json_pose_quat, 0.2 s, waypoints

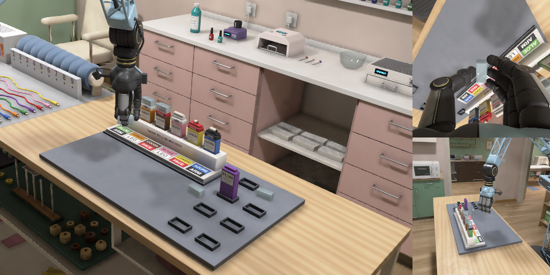R 634 277 1019, 2 4 -100, 45 89 4, 19, tips 0 -22 175, 30 20 178, 0 21 178, -30 20 177. Camera 172 -1129 1692, 43 79 -44, 89 -44 8
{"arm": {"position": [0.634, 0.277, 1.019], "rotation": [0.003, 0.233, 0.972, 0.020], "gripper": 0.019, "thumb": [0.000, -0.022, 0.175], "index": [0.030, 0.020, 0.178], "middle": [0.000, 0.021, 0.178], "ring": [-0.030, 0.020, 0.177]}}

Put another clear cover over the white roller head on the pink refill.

{"arm": {"position": [0.670, 0.277, 1.037], "rotation": [0.009, 0.313, 0.950, 0.019], "gripper": 0.005, "thumb": [0.000, -0.012, 0.172], "index": [0.030, 0.014, 0.176], "middle": [0.000, 0.015, 0.176], "ring": [-0.030, 0.015, 0.176]}}
